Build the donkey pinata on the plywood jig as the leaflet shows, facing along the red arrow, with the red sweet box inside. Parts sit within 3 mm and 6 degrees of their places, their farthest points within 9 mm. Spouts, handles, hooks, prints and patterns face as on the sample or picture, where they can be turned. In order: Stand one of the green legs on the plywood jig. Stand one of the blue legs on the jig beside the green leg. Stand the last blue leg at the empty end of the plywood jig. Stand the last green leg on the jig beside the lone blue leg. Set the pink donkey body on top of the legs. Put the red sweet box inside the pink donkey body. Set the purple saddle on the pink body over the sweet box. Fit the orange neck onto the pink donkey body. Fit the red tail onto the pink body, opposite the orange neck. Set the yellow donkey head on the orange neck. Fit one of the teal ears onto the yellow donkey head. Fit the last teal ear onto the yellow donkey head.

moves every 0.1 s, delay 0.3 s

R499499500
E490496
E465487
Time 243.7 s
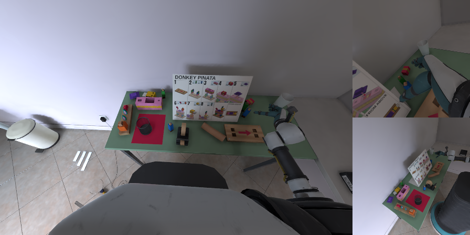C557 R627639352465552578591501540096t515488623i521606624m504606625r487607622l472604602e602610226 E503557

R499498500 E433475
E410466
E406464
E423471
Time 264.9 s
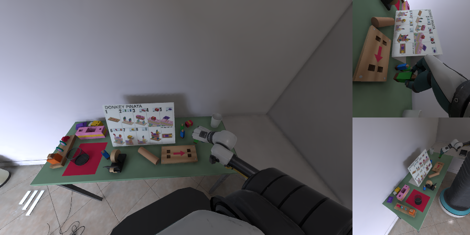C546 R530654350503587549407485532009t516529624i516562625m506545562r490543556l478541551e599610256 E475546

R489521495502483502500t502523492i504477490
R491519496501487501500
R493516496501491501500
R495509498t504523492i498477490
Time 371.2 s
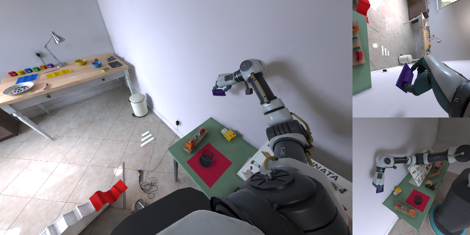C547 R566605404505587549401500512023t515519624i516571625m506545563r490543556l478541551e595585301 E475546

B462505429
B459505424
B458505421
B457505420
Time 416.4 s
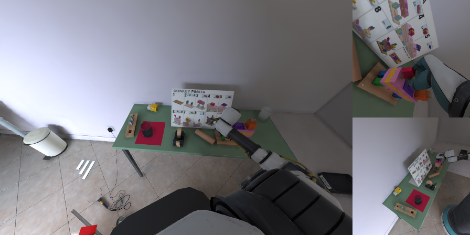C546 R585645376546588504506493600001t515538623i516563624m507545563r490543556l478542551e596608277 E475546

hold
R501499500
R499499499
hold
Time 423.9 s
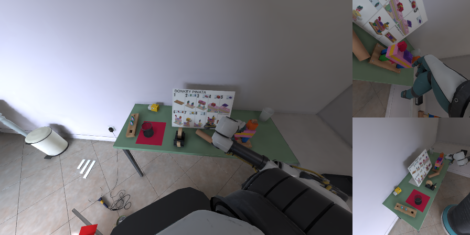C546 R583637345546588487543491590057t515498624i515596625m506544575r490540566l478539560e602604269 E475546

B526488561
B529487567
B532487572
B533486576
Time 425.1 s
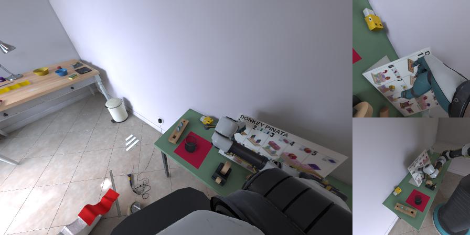C546 R582638344546588486543491590057t515498624i515596625m506544575r490540566l478539560e600605272 E475546

B520491546
B516493536
B511495527
B506497515
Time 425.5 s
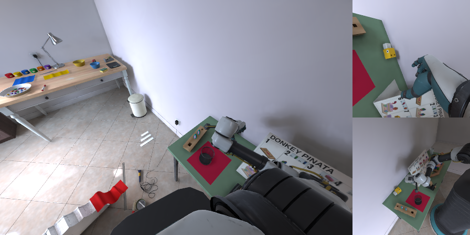C546 R582638344546588486543491590057t515498624i515596625m506544575r490540566l478539560e601605268 E475546

hold
hold
hold
hold
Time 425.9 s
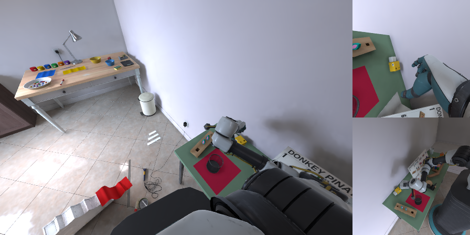C547 R582638344546587486543492590057t515498624i515596625m506544575r490540566l478539560e602605267 E475546

hold
R507509507499504500500
R516520513499509500500
R524528518498514500500
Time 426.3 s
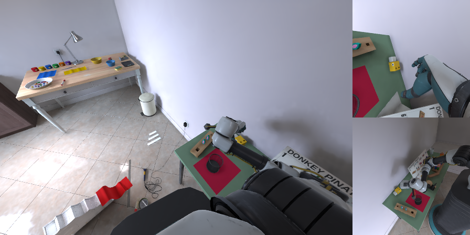C546 R582637345546588487543491590057t515498624i515596625m506544575r490540566l478539560e602604269 E475546

R528532520498517500500
R529532520498519501500
R529532520498519501500
R529531520499519500500
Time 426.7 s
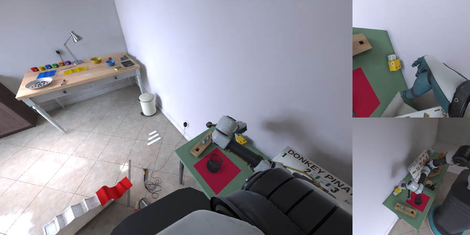C546 R591647350543587477556494583057t515498624i515596625m506544575r490540566l478539560e594612271 E475546

R528531519499519500500
R527528517499517501500
R524524515499514501500
R522522514500512500500
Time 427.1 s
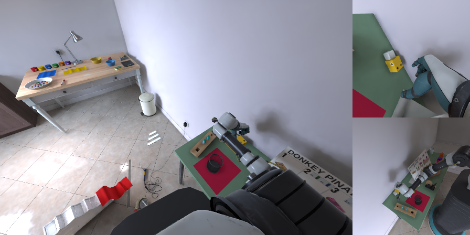C546 R603661358533587463577497563057t515498624i515596625m506544575r490540566l478539560e581618282 E475546

R520521512500511500500
R516515509500508500500
R508507504
hold
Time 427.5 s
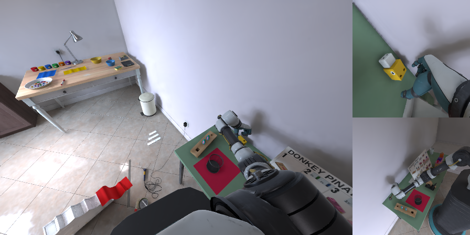C546 R612672363524587456588500548057t515498624i515596625m506544575r490540566l478539560e573618292 E475546

hold
hold
hold
R500498500
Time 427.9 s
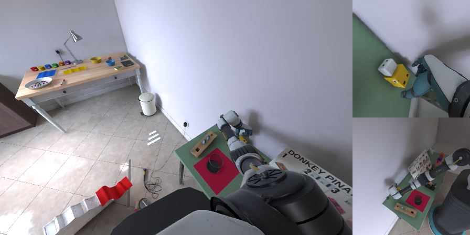C546 R616676366520586454591501541057t515498624i515596625m506544575r490540566l478539560e568615299 E475546

hold
R499498500
hold
hold
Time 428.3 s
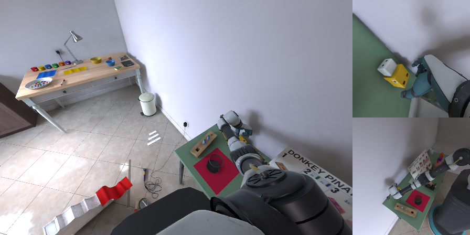C546 R616676366521587454591500541057t515498624i515596625m506544575r490540566l478539560e568615300 E475546

R500508497500501500500t500503500i500498500
R500519497t500506500i500495500
R500522497
R499518498t500506500i500495500
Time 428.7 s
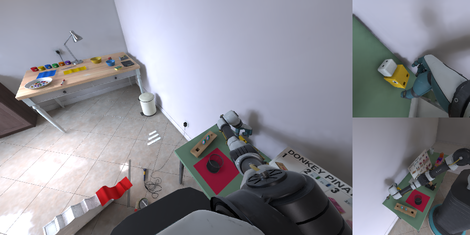C546 R616677366521587454591500541057t515498624i515596625m506544575r490540566l478539560e567615301 E475546

R499510498t500506500i500495500
Rt500506500i500495500
Rt500505500i500495500
Rt500505500i500495500
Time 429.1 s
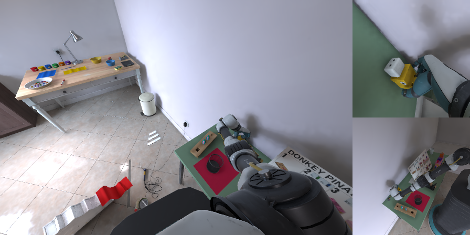C546 R617686365520586454591500541047t515505624i515590625m506544575r490540566l478539560e561613305 E475546

Rt500504500i500495500
Rt500504500i500495500
Rt500503500i500495500
Rt500503500i500495500
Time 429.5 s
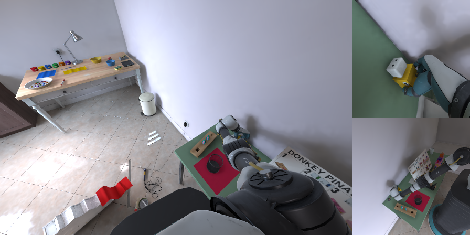C546 R617686366520587454591500541037t515511624i515583625m506544575r490540566l478539560e561613306 E475546

Rt500503500i500495500
Rt501505500i501495500m500500499
Rt501515498i501486498m501500497r500501498l501500498
Rt502525496i502477495r500500497
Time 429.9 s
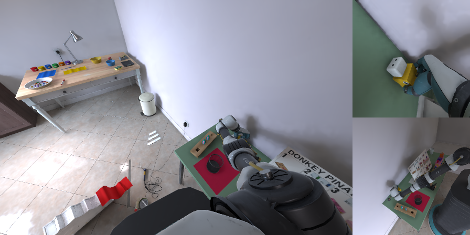C546 R617686366520587454591500541032t515514624i515578626m506543575r490540566l478539560e561613305 E475546

Rt502526495i503475494m500500497l501500497
Rt502527494i503473493m500500497r500500497
Rm500500497r500500497l501500497
R498497498m500500497
Rm500500497r500500497l500500498
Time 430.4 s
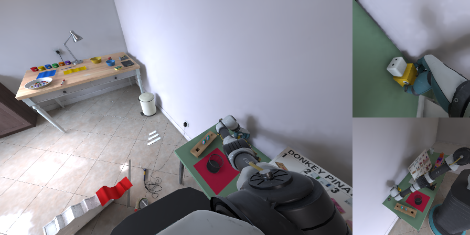C546 R617686366520587454591500541028t515516624i515577625m506544571r490540563l479539557e561613305 E475546

Rm500500497l500500498
hold
Rt501526494m500500497r500501498l500501498
R499492497500499500500
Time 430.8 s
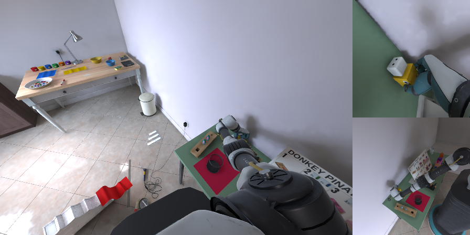C546 R617686365520587454591500541028t515517624i514576625m506544566r490540559l479539554e561613305 E475546

R498483496500497500500
R496476495500494500500m500501499r500501499l500501499
R493474494500489500500
R491473493500486500500
R489473494500484500500i504473493m500501499r499501499l500501499
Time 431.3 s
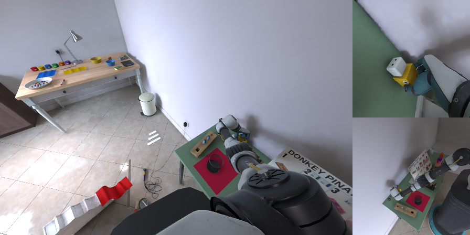C547 R616683365521586454590500543028t515517624i514576625m506544564r490541558l479540552e565615301 E475546

R485473496500482500500
R481475498500480500500
R480479500500481500500
R479481503500481500500
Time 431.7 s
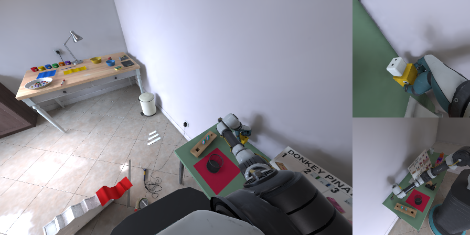C546 R613673363530586459581500559028t515517624i514576625m506545563r490542557l478541551e577618288 E475546

R479483504500481501500
R478485504500481501500
R478487505500481500500
R478488506500481500500
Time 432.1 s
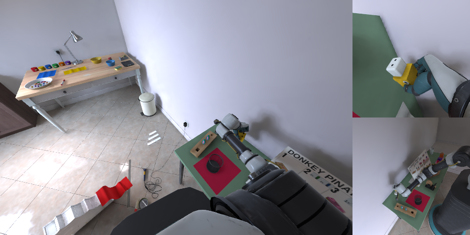C546 R606664364541586470560499580029t515517624i515576625m506545562r490542556l478542551e585617279 E475546

R478489506500481500500
R479490506500481500500
R480491506500481500500
R480491506500481500500
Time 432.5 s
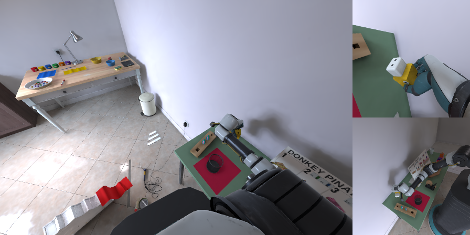C546 R597659366547586482535500594029t515517624i515576625m506545562r490542556l478542551e590615275 E475546

R480492506500482501500
R480492507500482501500
R480492507500481500500
R480493507500481500500
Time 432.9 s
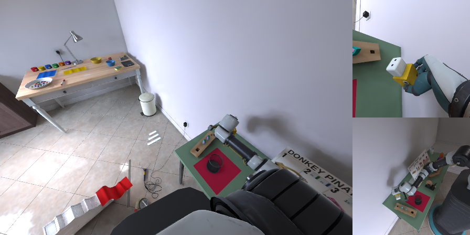C546 R588655370551586496507500600029t515517624i515576625m506545562r490542556l478542551e593613273 E475546

R480493507500481500500
R480493507500481500500
R481494507500481500500
R481494508500481501500
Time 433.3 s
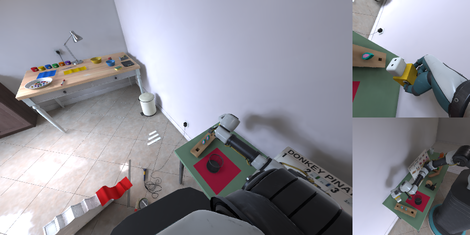C546 R580653373549586510480500598029t515517624i515576625m506545562r490542556l478542551e596609272 E475546

R480493507500481501500
R480492507500481500500
R481493506500481500500
R481493506500481500500
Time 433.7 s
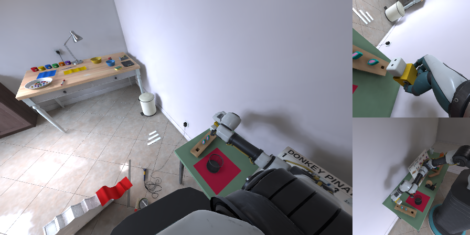C546 R571650377543586525450500587029t515517624i515576625m506545562r490542556l478542551e599605274 E475546

R481492506500481500500
R481491505500481501500
R481491504500481501500
R480491503500481500500
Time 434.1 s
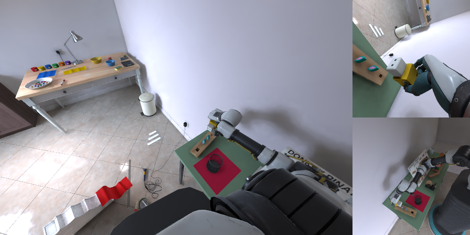C546 R563648381535586536428500569029t514517624i515576625m506545562r490542556l478542551e600602277 E475546

R480490503500481500500
R480488502500481500500
R481488501500481500500
R480488500500480500500
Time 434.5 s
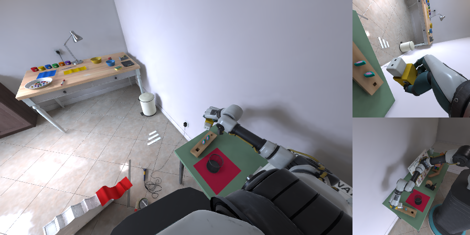C546 R555645382525586544413500549029t514517624i515576625m506545562r490542556l478542551e601600280 E475546

R480487499500480500500
R481486497500481500500
R482485496500481500500
R482484494499481500500
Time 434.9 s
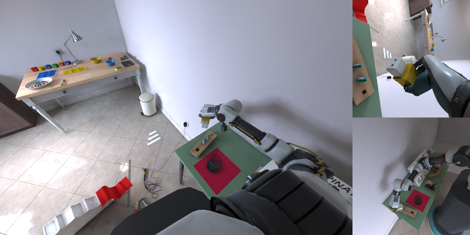C546 R547640383512586549403500523029t514517624i515576625m506545562r490542556l478542551e600598285 E475546

R482483492499481501500
R483483490500481500500
R484482489500481500500
R485481487500481500500
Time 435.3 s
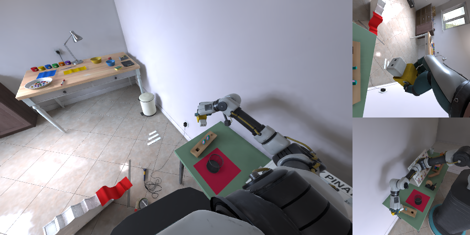C546 R538634381495586550400500491029t514517624i515576625m506545562r490542556l478542551e597597291 E475546

R486480485500481500500
R486480483499481500500
R487479482499482500500
R489482484500485500500
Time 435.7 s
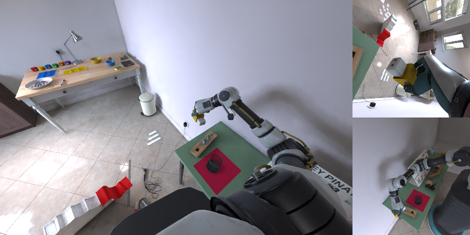C546 R532627377483586548406500466029t514517624i515576625m506545562r490542556l478542551e595596294 E475546

R491485487500489500500
R494491492499494500500
hold
hold
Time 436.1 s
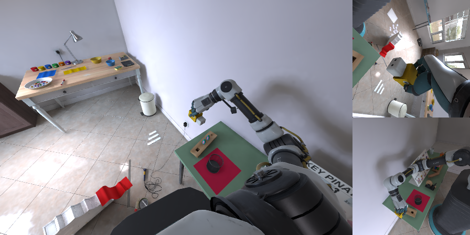C546 R526619370470586541419500442029t514517624i515576625m506545562r490542556l478542551e593595299 E475546

R499498500
hold
B496499497
B489497490
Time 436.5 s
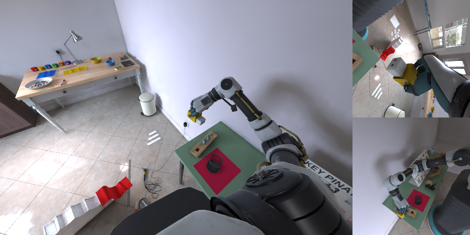C546 R525618368469587539421499439029t514517624i515576625m506545562r490542556l478542551e592595299 E475546

B479494482
B470492475
B462490468
B456489463
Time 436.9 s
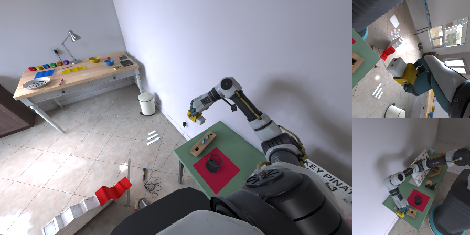C547 R525618368469587539421499439029t514517624i515576625m506545562r490542556l478542551e593595298 E475546

B452488459
B448487456
B447487454
Rt503526494r500501500 B447487455
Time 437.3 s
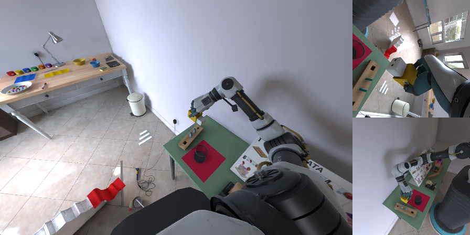C547 R525617368469587539421499439029t514517624i515576625m506545562r490542556l478542551e593594298 E475546

B450487456
B454488460
B460490466
B466491471
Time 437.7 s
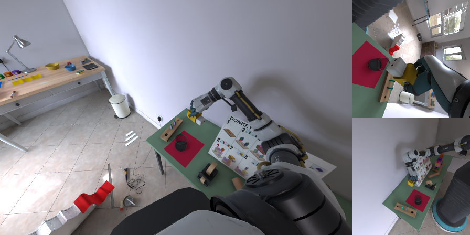C546 R524618368469587539421499439029t515517624i515576625m506545562r490542556l478542551e591595299 E475546

B475493478
B484495486
B493498494
B497498497
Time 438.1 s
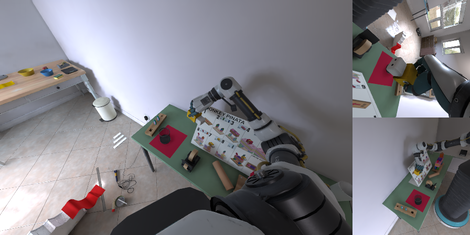C546 R524617369469586540421499439029t515517624i515576625m506545562r490543556l478542551e590596301 E475546

B495496494
B489491488
B483487483
B478484479
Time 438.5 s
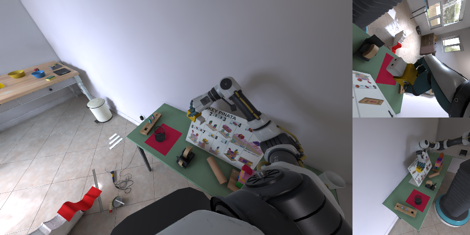C546 R524617369469586540421500439029t515517624i515576625m506545562r490543556l478542551e590596300 E475546

B474481474
B470478470
B468477468
B467476466
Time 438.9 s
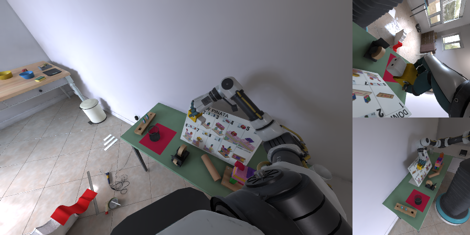C547 R526617368469587539421500439029t515517624i515576625m506545562r490543556l478542551e596594296 E475546

B466475465
B464474464
B464474464
B465475465
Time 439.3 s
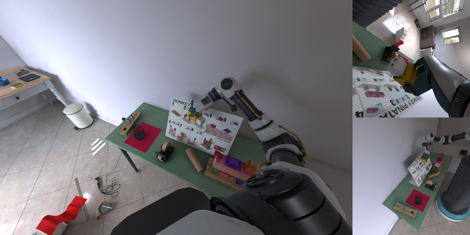C546 R525618368469587539421499439029t515517624i515576625m506545562r490543556l478542551e592595299 E475546

B467476467
B470478470
B473480473
B476483476
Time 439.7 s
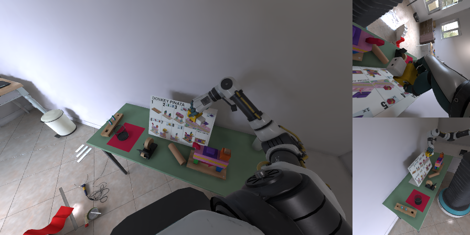C546 R525617368469587539421499439029t515517624i515576625m506545562r490543556l478542551e591595299 E475546

B481486480
B486489485
B491493490
B496497496
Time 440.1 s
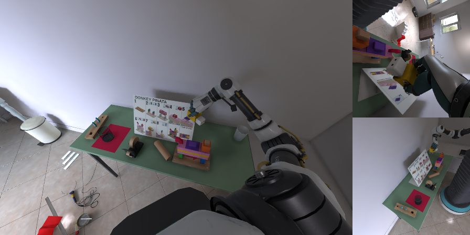C546 R524617368469586540421499439029t515517624i515576625m506545562r490543556l478542551e592595298 E475546

hold
hold
hold
hold
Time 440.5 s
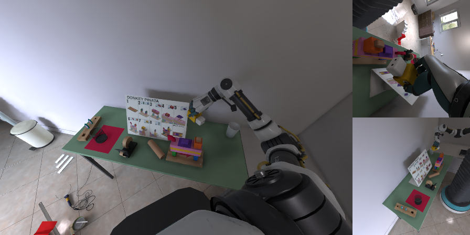C546 R524617368469586540421499439029t515517624i515576625m506545562r490543556l478542551e590596300 E475546

hold
hold
hold
hold
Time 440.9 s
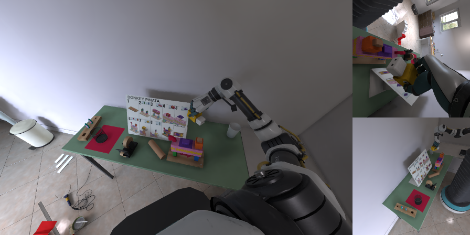C546 R525617368469587539421500439029t515517624i515576625m506545562r490543556l478542551e592595299 E475546

R501500491500495500500
R504501482500490500500
R506502476500486499500
R507503473500483499500
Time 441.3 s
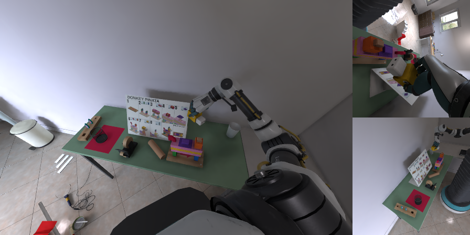C546 R525618368469587539421499438029t515517624i515576625m506545562r490543556l478542551e593595299 E475546

R506503473500481499500
R506503474500481499500
R506504475499481499500
R506504475499481499500
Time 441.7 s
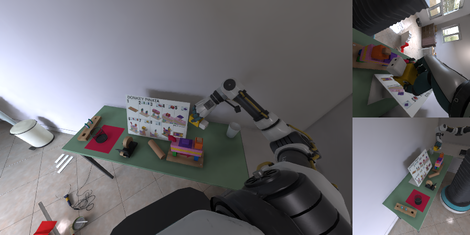C546 R527619359463587533434500425029t515517624i515576625m506545562r490543556l478542551e597590297 E475546

R506505474500481499500
R506507474500483499500
R504510478500487499500
R503511485500492499500
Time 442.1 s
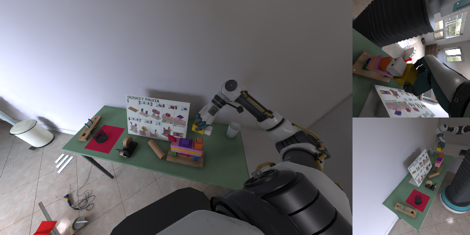C546 R530621348456587521457501410029t515517624i515576625m506545562r490543556l478542551e599588296 E475546

R501507492500496500500
hold
Rt501526494
hold
